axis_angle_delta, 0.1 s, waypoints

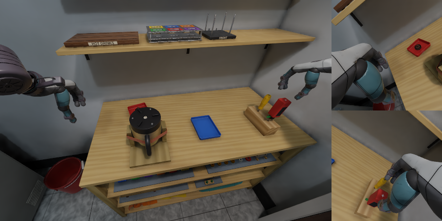R 603 -680 284, 0 -1 -100, 100 -3 0, 63, tips 21 16 153, 30 100 155, 6 100 155. L 639 269 278, 1 0 -100, -100 0 -1, 74, tips 21 -11 153, 30 -105 154, 6 -105 155. Base. Head -10 42. Camera 204 -15 618, 73 -13 -67, -17 -99 0

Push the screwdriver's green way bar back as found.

right position: -2.7 7.6 1.0; rotation: -0.37 0.92 0.10 0.2; gripper: 9.0; thumb: 0.0 -1.4 0.0; index: 0.0 1.4 0.0; middle: 0.0 1.3 0.0
left position: 0.0 0.0 0.0; rotation: -0.88 0.20 -0.43 0.6; gripper: 7.4; thumb: 0.0 0.0 0.0; index: 0.0 -0.1 0.0; middle: 0.0 0.0 0.0
base: 0.0 0.0 0.0
head: -0.2 0.0
